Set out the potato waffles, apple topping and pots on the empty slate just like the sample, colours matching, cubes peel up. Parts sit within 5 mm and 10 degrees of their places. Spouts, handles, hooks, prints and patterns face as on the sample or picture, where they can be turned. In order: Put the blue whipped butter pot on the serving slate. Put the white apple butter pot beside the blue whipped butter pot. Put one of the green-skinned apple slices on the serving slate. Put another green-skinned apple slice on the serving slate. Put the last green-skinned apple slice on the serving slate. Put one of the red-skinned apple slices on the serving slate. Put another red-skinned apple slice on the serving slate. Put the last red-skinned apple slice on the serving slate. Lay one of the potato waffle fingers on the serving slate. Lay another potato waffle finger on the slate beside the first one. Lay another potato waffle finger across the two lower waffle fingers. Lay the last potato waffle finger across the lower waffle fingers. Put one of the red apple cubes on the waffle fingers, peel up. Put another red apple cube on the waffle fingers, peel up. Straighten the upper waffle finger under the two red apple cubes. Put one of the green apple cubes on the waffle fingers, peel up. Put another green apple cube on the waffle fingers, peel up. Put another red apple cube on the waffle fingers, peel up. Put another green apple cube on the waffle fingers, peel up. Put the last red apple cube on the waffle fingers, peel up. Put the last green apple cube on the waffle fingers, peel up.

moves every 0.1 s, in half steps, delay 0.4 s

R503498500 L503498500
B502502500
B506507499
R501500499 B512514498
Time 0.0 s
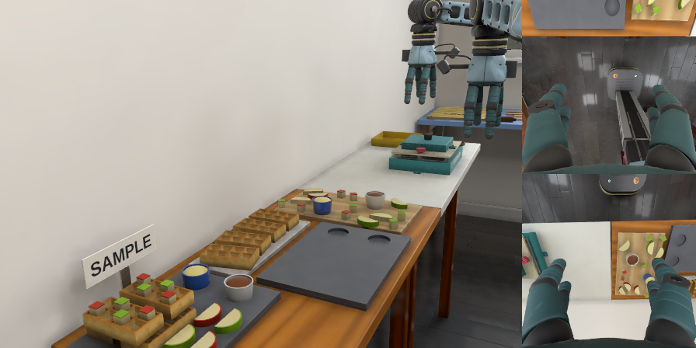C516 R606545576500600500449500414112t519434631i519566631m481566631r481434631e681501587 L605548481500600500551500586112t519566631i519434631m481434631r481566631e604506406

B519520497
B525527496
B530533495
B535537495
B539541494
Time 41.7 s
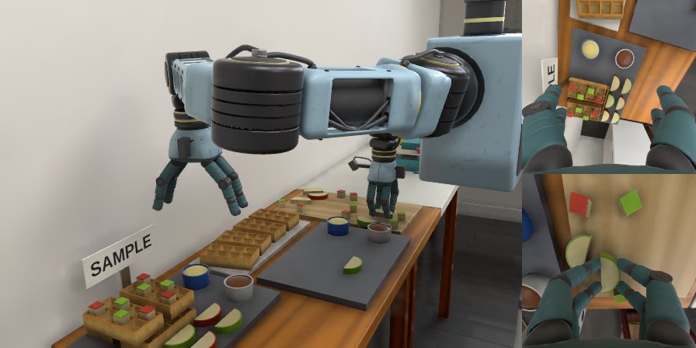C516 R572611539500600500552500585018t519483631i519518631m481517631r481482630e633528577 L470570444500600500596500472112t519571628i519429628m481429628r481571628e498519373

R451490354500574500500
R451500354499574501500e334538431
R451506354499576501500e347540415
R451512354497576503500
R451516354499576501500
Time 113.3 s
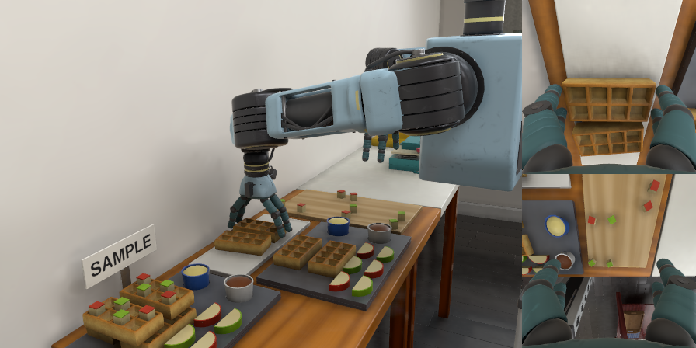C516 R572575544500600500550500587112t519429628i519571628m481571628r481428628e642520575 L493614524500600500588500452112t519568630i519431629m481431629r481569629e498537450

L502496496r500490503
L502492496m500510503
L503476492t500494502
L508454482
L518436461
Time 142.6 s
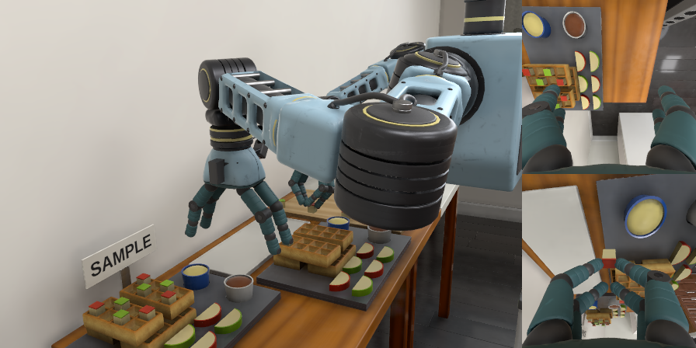C516 R524597515479593470583501444014t519485631i519515630m481509628r481491628e596523572 L487572414500600500586500450112t519572627i519428628m481427628r481572627e527530350

R514500389500494500500
R513504408
R509506431499496501500
R507506455
R505506476499498501500
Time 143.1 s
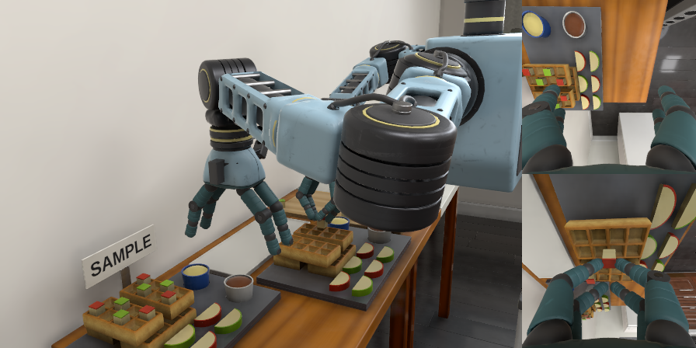C516 R526595486480593469585501448014t519485631i519515630m481509628r481491628e580521563 L487572414500600500586500450112t519572627i519428628m481427628r481572627e527530350

hold
R503502497
hold
hold
R501502499499504499500
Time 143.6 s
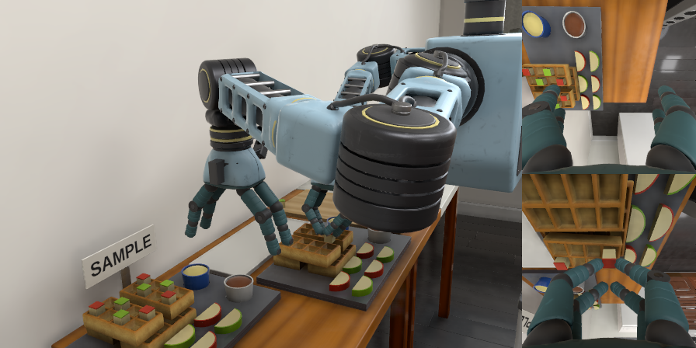C516 R528596471481593468587501450014t519485631i519515630m481509628r481491628e571523555 L487572414500600500586500450112t519572627i519428628m481427628r481572627e527530350

R500504497499506499500
R500510497497508500500
R500512500
R500514500500504500500
R503514500
R503512500500502500500
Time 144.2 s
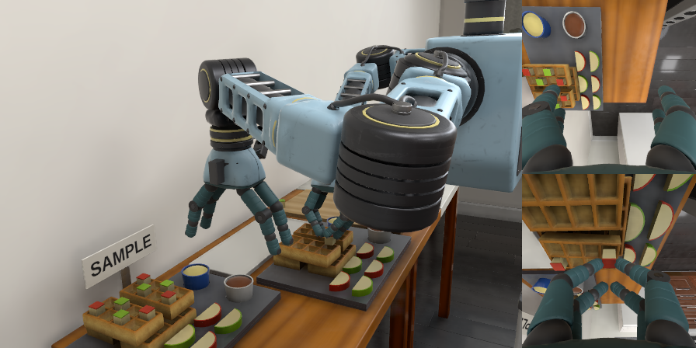C516 R528597471481593468586500449014t519485631i519515630m481509628r481491628e571524554 L487572414500600500586500450112t519572627i519428628m481427628r481572627e527530350

R503508500
R503504500
hold
hold
hold
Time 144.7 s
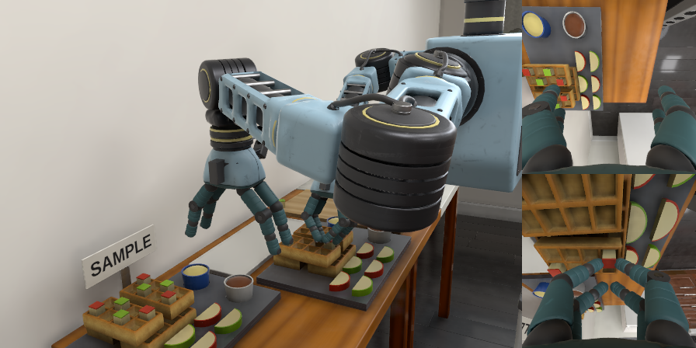C516 R527600470480593468584500446014t519485631i519515630m481509628r481491628e570525554 L487572414500600500586500450112t519572627i519428628m481427628r481572627e527530350

Rt500503499i500496499
Rt500499500i500499500
Rt500498500i500502500m500502500r500498500
Rt500496500i500504500m500505500r500495500
Rt500496500i500505500
Ri500503500m500505501r500494501
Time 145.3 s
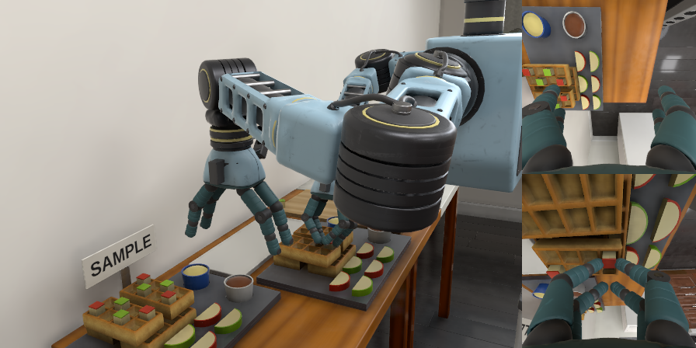C516 R527601470480593468584499446014t519485631i519516631m481509628r481491628e570526554 L487572414500600500586500450112t519572627i519428628m481427628r481572627e527530350

R503500500t500498500m500506502r500494502
Ri500501500m500506502r500494502
R504496502t500499500m500505502r500495502
R504492502r500496501
R508482514500498500500m500502501
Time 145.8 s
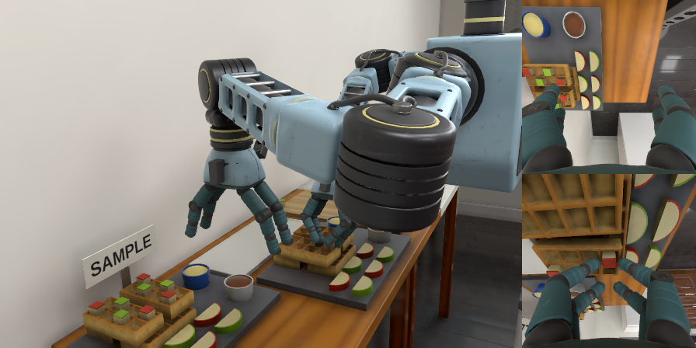C516 R527601470480593468584499446024t519480631i519520631m481514629r481486629e570526554 L487572414500600500586500450112t519572627i519428628m481427628r481572627e527530350

R519470535500496500500
R532466563500492500500m500501500e552470550
R546470591500488500500m500501500e577470565
R560482608500484500500e599476571
R568490614500484500500e616486572 Le499498501
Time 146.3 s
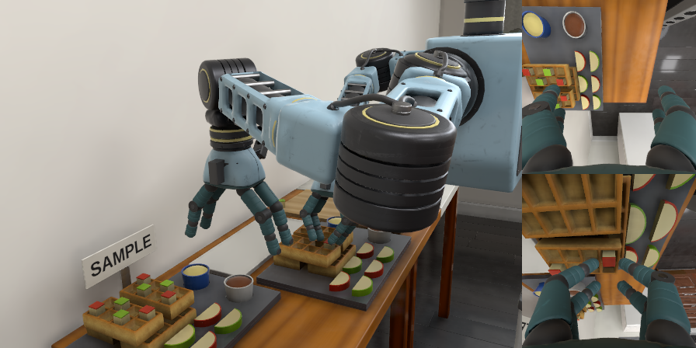C516 R528599472480593468584499446026t519479631i519521631m481520631r481480631e571525554 L487572414500600500586500450112t519572627i519428628m481427628r481572627e527530350

R575498613500482500500e627492565
R581504610501482499500 Le499490501
R588512606501482499500
R593514602501482499500
R597516598501484499500
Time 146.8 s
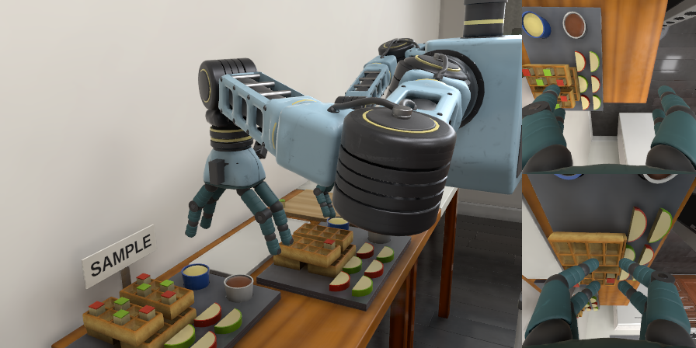C516 R538594492483592466589500454026t519479631i519521631m481521631r481479631e588520568 L487572414500600500586500450112t519572627i519428628m481427628r481572627e527531350

R601518594501484499500
R603522587501482499500
R605526580501482499500
R601526570501484499500
R594526560501486499500
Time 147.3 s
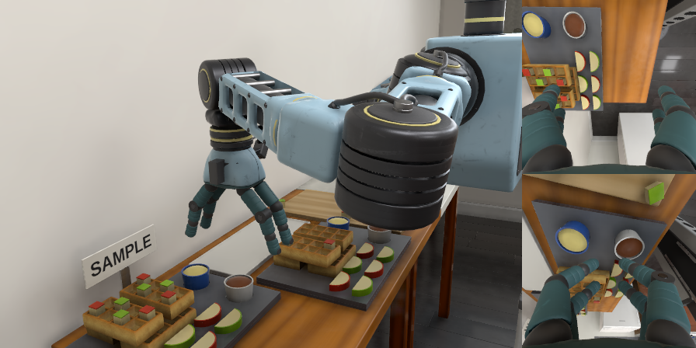C516 R557596515487592464594500466026t519479631i519521631m481521631r481479631e619522578 L487572414500600500586500450112t519572627i519428628m481427628r481572627e527530350

R578526548501488499500
R560524535
R540520523501494499500
R522512512
R513508505
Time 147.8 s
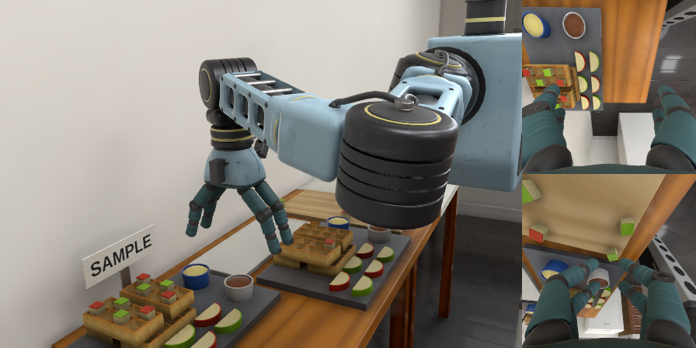C516 R577601531490592463597501477026t519479631i519521631m481521631r481479631e650526572 L488572414500600500586500450112t519572627i519428628m481427628r481572627e527529350

hold
hold
hold
hold
hold
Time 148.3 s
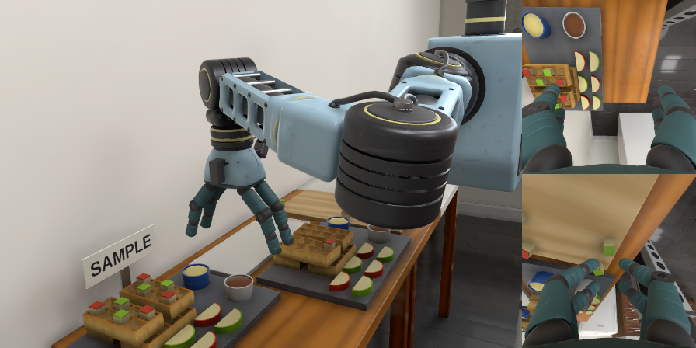C516 R584605534492593463598500480026t519479631i519521631m481521631r481479631e659527567 L488572414500600500586500450112t519572627i519428628m481427628r481572627e527529350

hold
R500500497
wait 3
L504500504i500501501m500501501r500501500
L508504512t500497502i500507503m500507503r500496502
L519512529t500498501i500501501m500502501r500498501
L531518551500502500500t500497501i500505502m500506502r500495502
L543528575500504500500t500501500i500498499m500498499r500500501
